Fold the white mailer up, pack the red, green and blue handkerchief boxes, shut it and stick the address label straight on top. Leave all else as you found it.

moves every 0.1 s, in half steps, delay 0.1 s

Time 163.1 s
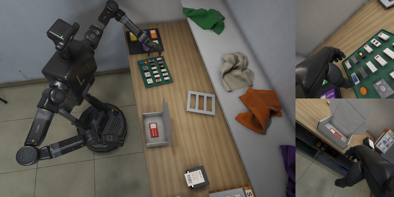C562 R463814341504600501598496519079t515500624i521594626m504594625r487594622l472595607e367753303 L530824536500600499401499483077t515499625i521407626m504407625r487407621l473407608e443742567

L515498632502498500500
L516498634e492500503
L515500632e502508500
L517502630
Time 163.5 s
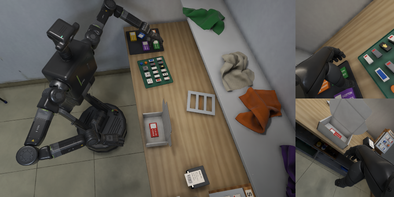C562 R463814341504600501598496519079t515500624i521594626m504594625r487594622l472595607e367753303 L533824566499600500402499482078t515500625i521407626m503407625r487406621l473407608e440741567

L513516610500500500500
L511532588
L507554553
L505566527
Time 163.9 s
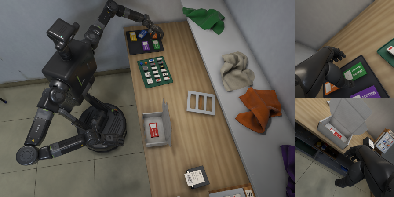C562 R463814341504600501598496519079t515500624i521594626m504594625r487594622l472595607e367753303 L536829586500600499402499482078t515500625i521407626m503407625r487406621l473407608e447745565

L501550508
hold
L500500498
hold
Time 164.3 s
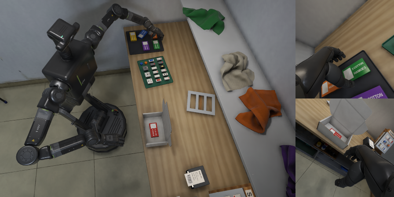C562 R463814341503600501598496519079t515500624i521594626m504594625r487594622l472595607e367753303 L536837589499600500402499482078t515500625i521407626m503407625r487406621l473407608e450747564

hold
hold
hold
L503498494
hold
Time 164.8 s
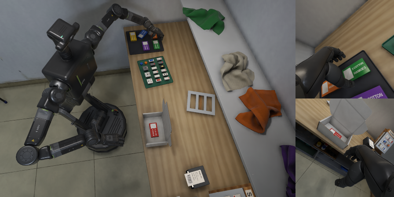C562 R463814341504600501598496519079t515500624i521594626m504594625r487594622l472595607e367753303 L536837589500600500402500482078t515500625i521407626m503407625r487406621l473407608e451747564

L501498494
L500498496
hold
hold
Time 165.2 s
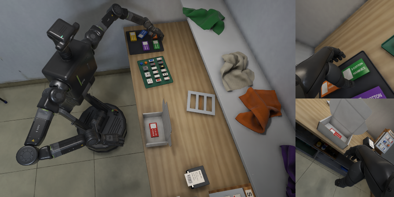C562 R463814341504600501598496519079t515500624i521594626m504594625r487594622l472595607e367753303 L536837588500600500402500482078t515500625i521407626m503407625r487406621l473407608e451747564

L500522500t500498500i500502500m501502500r500501500l499500500
L500548500t500497500i500501500r500503500l499501501
L498562500t500499500m500502500
L500556502
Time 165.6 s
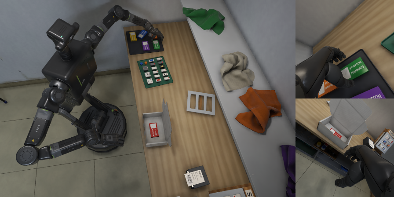C562 R463814341504600501598496519079t515500624i521594626m504594625r487594622l472595607e367753303 L536843588500600499402499482075t515498625i521408626m504408625r487408621l472408608e453749563

L500544500t500496500i500503500m500502500
L500534498t500499500i500501500
L500518498t500498500m500501500
Lt500494500i500503500m500502500
